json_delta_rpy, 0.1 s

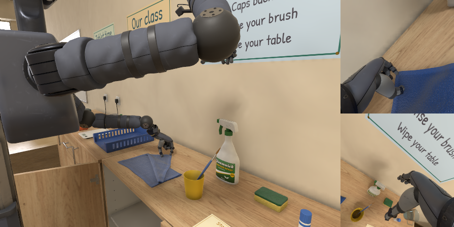R 561 -240 1314, 0 0 -100, 100 0 0, 96, tips 15 -12 123, 21 106 124, 4 106 125, -13 107 122, -28 104 102. L 613 137 823, 0 0 -100, -97 24 0, 21, tips 15 -22 124, 15 -72 125, 6 -43 74, -10 -41 66, -21 -39 59. Camera -18 -729 1283, 60 78 -21, 79 -61 -2

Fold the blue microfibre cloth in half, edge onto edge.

{"left": {"position": {"x": 0.0, "y": -0.2, "z": -1.1}, "grip": 0.15}}
